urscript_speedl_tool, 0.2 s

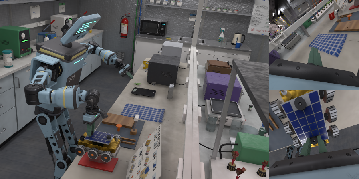R -171 767 1252, -2 100 0, -32 -1 -95, 23. L 41 741 2150, 59 31 -74, -71 64 -29, 0. Base. Camera 953, 3 37 93, 100 -9 0

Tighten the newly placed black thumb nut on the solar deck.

speedl(in_tool([0.000, 0.000, 0.000, 0.00, 0.01, 2.08]), a=5) # right
rq_move(213) # right
speedl(in_tool([0.000, 0.000, 0.000, 0.00, 0.00, 0.00]), a=5) # left
rq_move(255) # left
set_base([0.000, 0.000, 0.00])
